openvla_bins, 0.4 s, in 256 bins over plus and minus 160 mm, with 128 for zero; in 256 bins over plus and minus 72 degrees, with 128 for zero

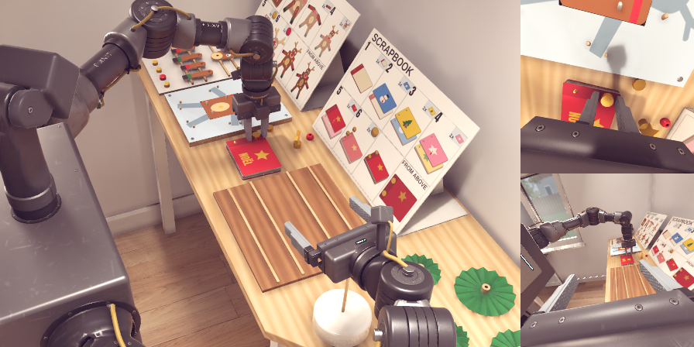R 102 70 1044, -44 -46 77, 89 -32 32, 110. L -10 -101 1656, -1 73 68, 93 -24 27, 30. Camera 1078, 1 -74 -68

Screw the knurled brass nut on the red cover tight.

128 128 128 128 128 128 255 128 128 128 128 69 74 70
